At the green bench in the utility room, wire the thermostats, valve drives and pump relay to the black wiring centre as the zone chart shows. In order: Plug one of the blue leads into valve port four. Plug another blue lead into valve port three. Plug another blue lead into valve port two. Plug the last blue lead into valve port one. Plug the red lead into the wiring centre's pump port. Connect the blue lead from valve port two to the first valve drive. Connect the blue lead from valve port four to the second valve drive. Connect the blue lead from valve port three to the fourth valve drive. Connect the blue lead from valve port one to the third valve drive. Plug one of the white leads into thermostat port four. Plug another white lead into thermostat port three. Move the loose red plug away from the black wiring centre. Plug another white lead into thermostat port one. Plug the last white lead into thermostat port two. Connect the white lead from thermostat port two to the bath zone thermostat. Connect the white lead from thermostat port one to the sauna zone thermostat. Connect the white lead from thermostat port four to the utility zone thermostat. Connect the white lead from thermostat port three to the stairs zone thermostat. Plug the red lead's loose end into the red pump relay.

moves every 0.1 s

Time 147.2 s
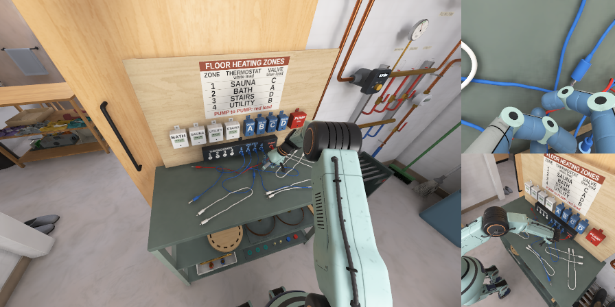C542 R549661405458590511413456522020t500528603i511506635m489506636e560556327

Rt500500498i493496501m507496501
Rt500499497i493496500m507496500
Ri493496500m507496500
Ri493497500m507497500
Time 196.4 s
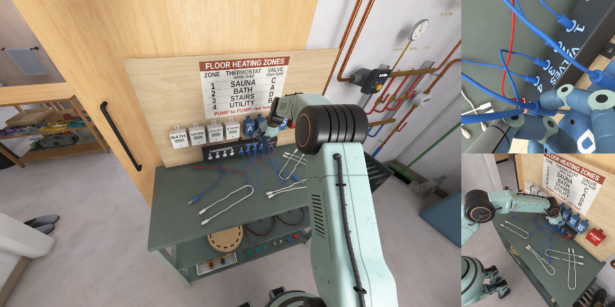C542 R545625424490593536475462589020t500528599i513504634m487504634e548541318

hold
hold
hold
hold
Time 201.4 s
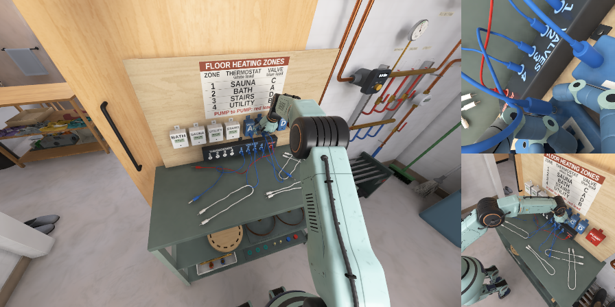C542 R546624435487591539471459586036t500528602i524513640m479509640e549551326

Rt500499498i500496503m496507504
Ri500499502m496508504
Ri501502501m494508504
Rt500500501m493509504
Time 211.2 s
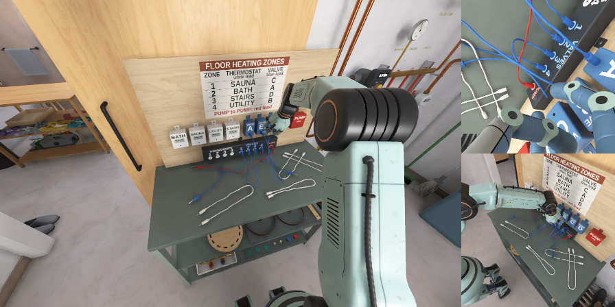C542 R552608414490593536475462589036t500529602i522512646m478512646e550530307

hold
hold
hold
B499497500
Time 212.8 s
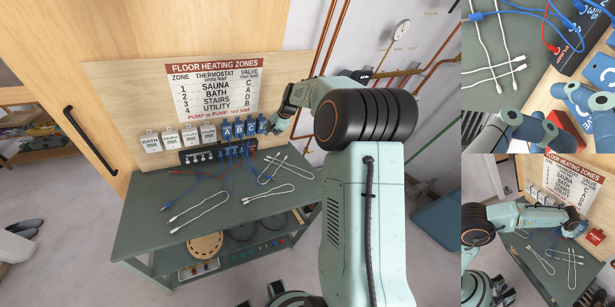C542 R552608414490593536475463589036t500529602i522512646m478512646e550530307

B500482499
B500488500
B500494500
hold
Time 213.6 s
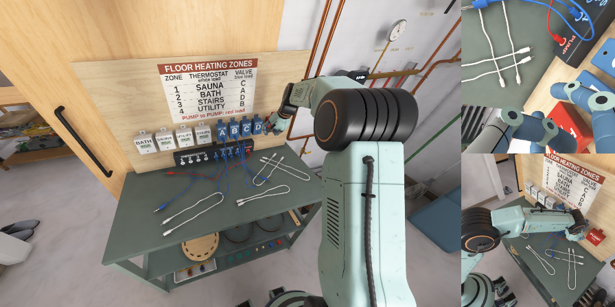C542 R552608414490593536475463589036t500529602i522512646m478512646e550530307

R497508493499517500500t500471524i500500490m500500490
R495510490499525500500t500451529i500500490m500500490
R495511489499529499500t500459522i499500490m501500490
R495509489498532499500t500477510
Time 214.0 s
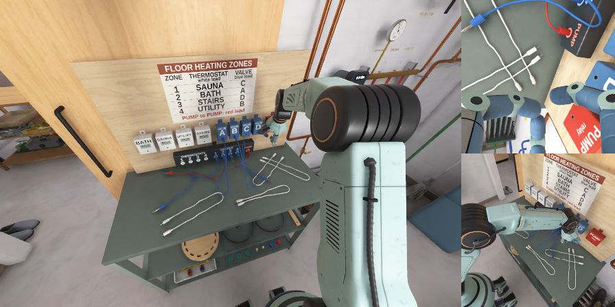C542 R551612410502593536506464593023t500488630i520511636m480511636e546528305

R495506489498533500500t500490504
R495503489498533500500t500495502
R495501489498532500500t500497500
R495500489499533501500t500499499
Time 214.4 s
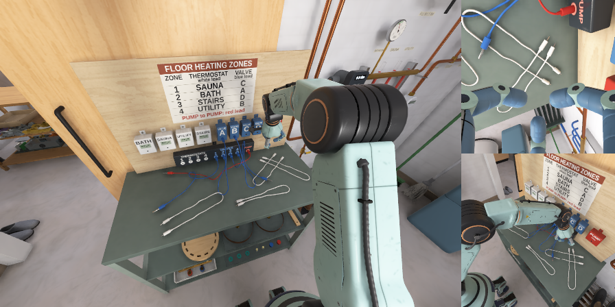C542 R549614405516594530544466583028t500478634i519511633m481511633e542528305

R495501489499533501500
R496501490499532501500
R496500491499533501500
R496501490499533501500
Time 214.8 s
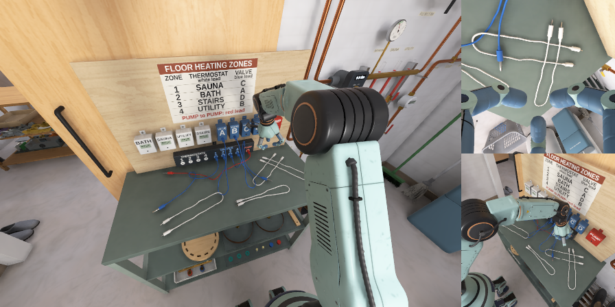C542 R547614400526595518579468553029t500478633i519511633m481511633e540530307

R496505490499532501500
R496512490499532501500
R497521491499531501500
R498535492500527501500
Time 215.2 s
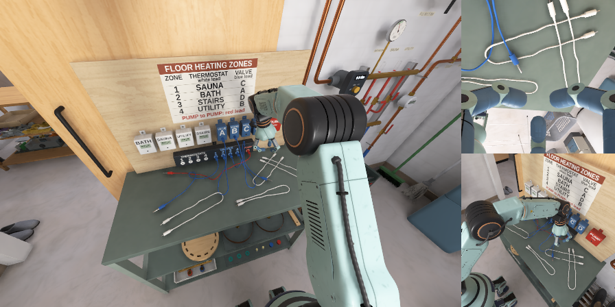C542 R546619395529596501595471504029t500478633i519511633m481511633e538535312

R498547494500522501500
R499553495500517501500
R499555496500513501500
R499552496500511501500
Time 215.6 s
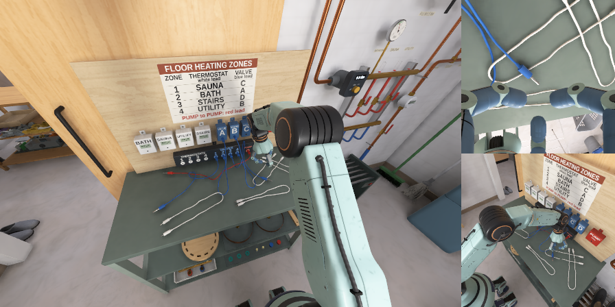C542 R545641393527596493593472478029t500478633i519511633m481511633e537544319

R499548496500510500500
R500539497501508500500
R500527498501505501500
R500512499
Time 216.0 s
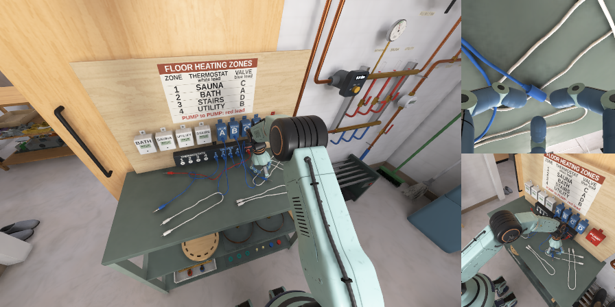C542 R545658391526596490590472467029t500478633i519511633m481511633e537551325

R500503500500501500500
hold
hold
Rt500508502
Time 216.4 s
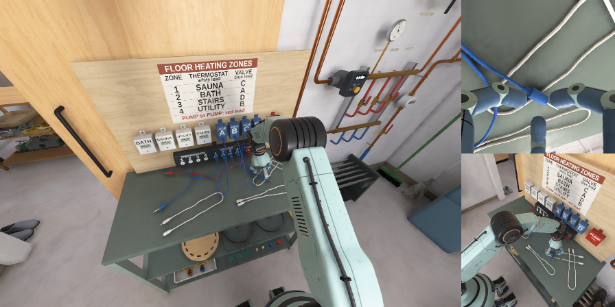C542 R545659391526596490590472466029t500478633i519511633m481511633e537552325

Rt500509506
Rt500515498
Rt500520490
Rt500520489
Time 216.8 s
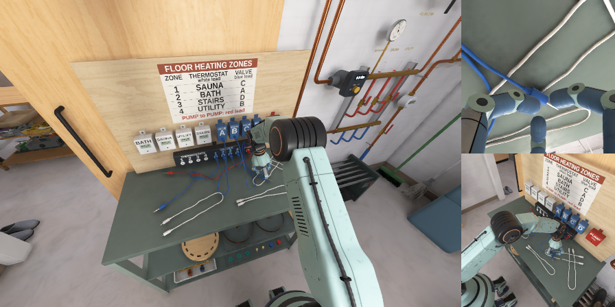C542 R545659391526596490590472466015t500498630i519511633m481511633e537552325

Rt500518487
Rt500516486
Rt500515485
Rt500514484
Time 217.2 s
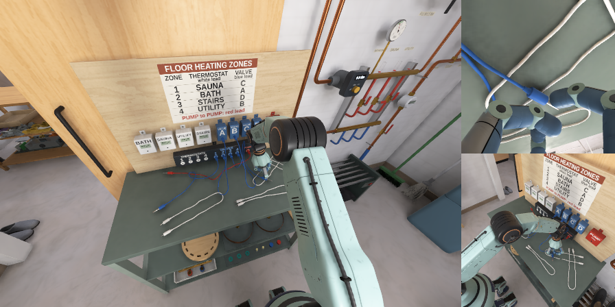C542 R545659391526596490590472466026t500518613i519511633m481511633e537552325

Rt500512485
hold
hold
R497505500500506500500
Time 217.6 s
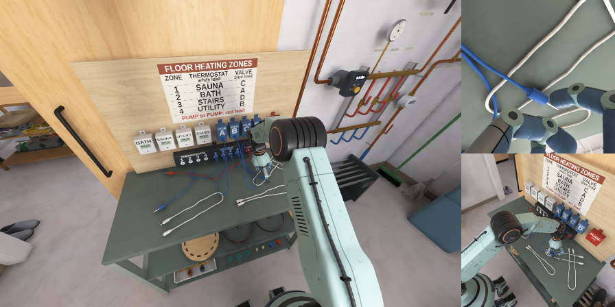C542 R545659392526596490590472465032t500528601i519511633m481511633e537552325

R494510501500512500500t500501500
R494514501500513500500t500500501
R495514501501510500500t500500502
R498514500501506500500
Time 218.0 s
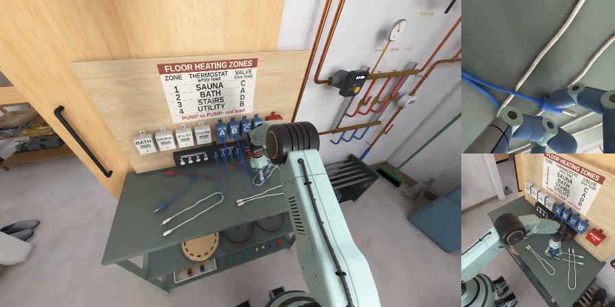C542 R542665392524596486582473450033t500528602i519511633m481511633e536557328

R501512499
R505508497
R507503496
R505500497
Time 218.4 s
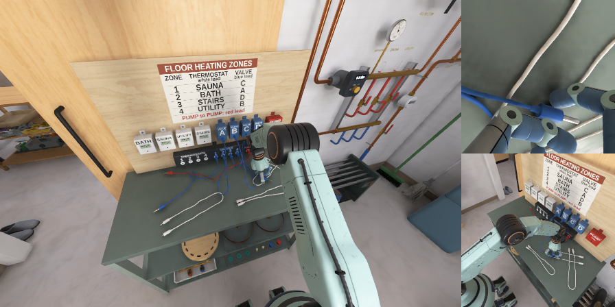C542 R544668391523596486582473449033t500528603i519511633m481511633e537558329

hold
hold
hold
hold
Ri493496502m507496502
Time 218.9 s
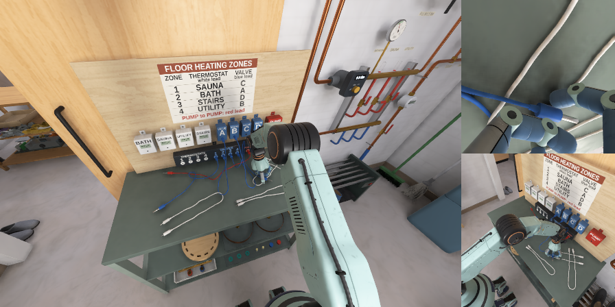C542 R544668390523596486582473450033t500528602i519511633m481511633e537558328

Ri492495500m508495500
Ri492495499m508495499
Ri490494496m510494496
Ri490495495m510495495
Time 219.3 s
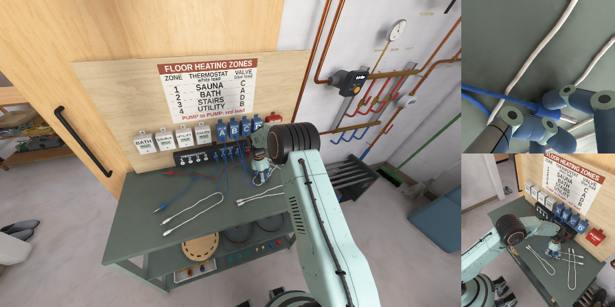C542 R544668390524596486582473450022t500528603i513506634m487506634e537558328

Ri490496495m510496495
Ri490498495m510498495
Rt500500498
Rt500500497
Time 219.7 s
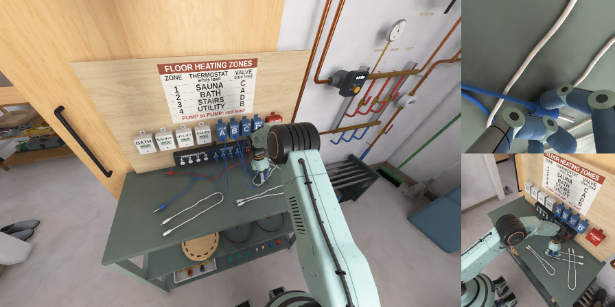C542 R544668390524596486582473450021t500528601i513504633m487504633e537558328

hold
hold
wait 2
R500495500
R500489500
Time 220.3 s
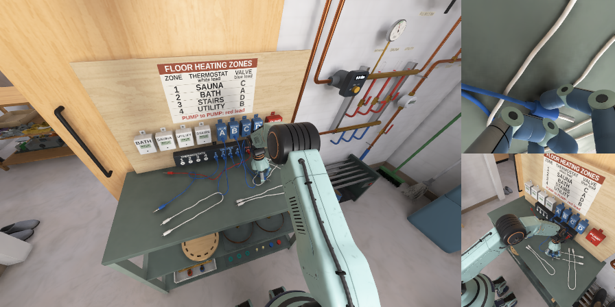C542 R544667390524596486582473450021t500528600i513504633m487504634e537557328

R500485500
R500484500
R500486500
R500488500499500500500
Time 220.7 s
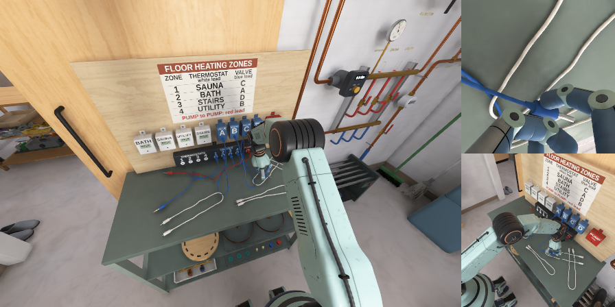C542 R544661390523596486582473450021t500528600i513504634m487504634e537554326

R500493500
hold
R500500500
hold
R501499500500499500500
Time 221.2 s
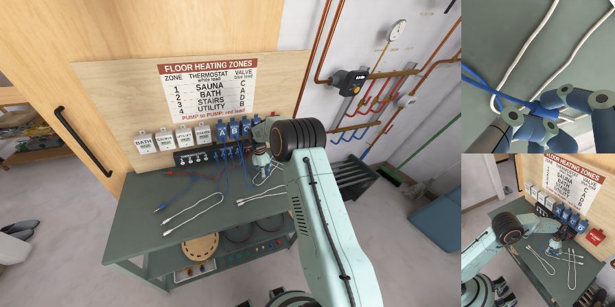C542 R544659390524596486582472450021t500528600i513504634m487504634e537553326

R506496498500495500500
R512493495500490500500
R520488493500484499500
R526484491500479499500
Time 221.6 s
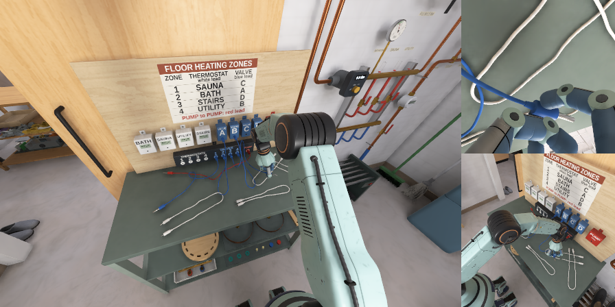C542 R551655388527596490590472466021t500528600i513504634m487504634e539548323

R529483490500477499500
R529483489500477499500
R530482489500476499500
R529482490500476499500
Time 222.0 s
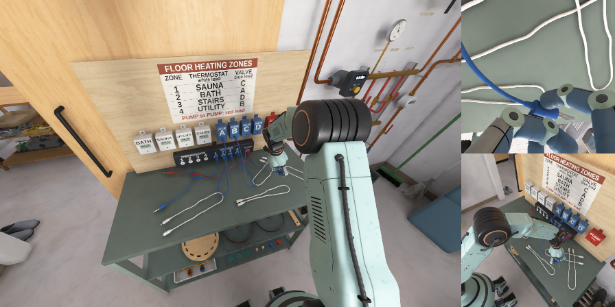C542 R564647384529596501596471500021t500528600i513504634m487504634e544537315

R525483492499477499500
R521482494500477498500
R515480498500477498500
R509479501500477499500
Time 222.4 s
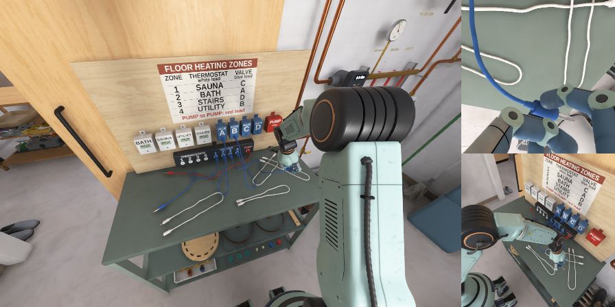C542 R572640382530595510591469529021t500528600i513504634m487504634e548529306

R501478506500476499500
R494478510500476499500
R488476514501477499500
R484477516501477500500
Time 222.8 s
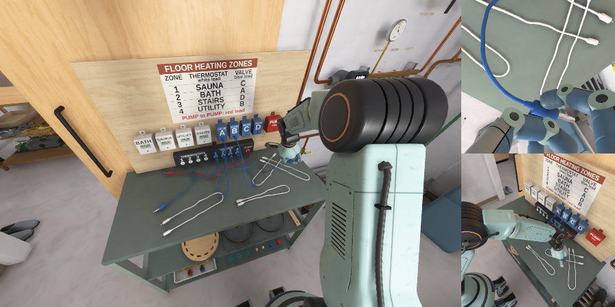C542 R569629387525594522572467561021t500528600i513504634m487504634e548524300

R483479517501477500500
R482481519501476499500
R481485520501476499500
R481488522501477500500
